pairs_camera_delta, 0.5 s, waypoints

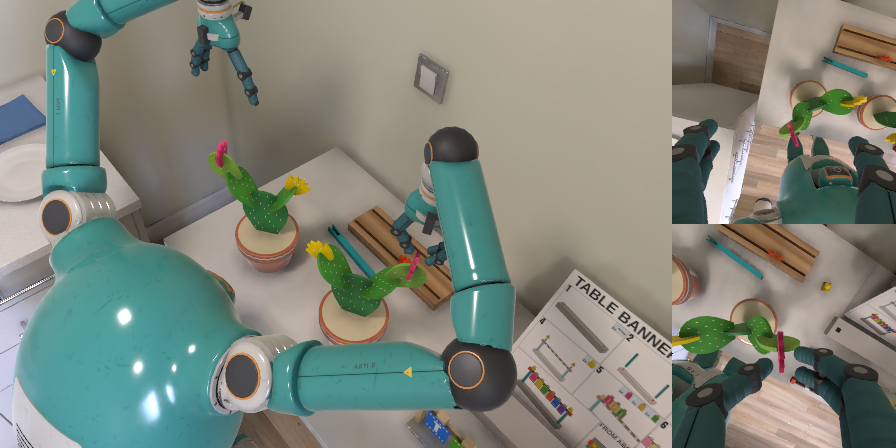R 146 46 976, -7 62 78, 95 28 -15, 21, tips 0 -20 146, 12 18 146, -12 18 147. L -215 -276 1101, -4 64 77, 78 50 -38, 126, tips 0 75 145, 12 -74 147, -12 -74 147. Base. Camera 1137, 4 -64 -77

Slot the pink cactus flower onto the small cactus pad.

R: position x=+60 y=+16 z=-55 rotation rx=-0.1 ry=+0.0 rz=+0.0 grip=+39 thumb thumb_x=+0 thumb_y=-20 thumb_z=+0 index index_x=+0 index_y=+20 index_z=+0 middle middle_x=+0 middle_y=+20 middle_z=+0 | L: position x=+0 y=+0 z=+0
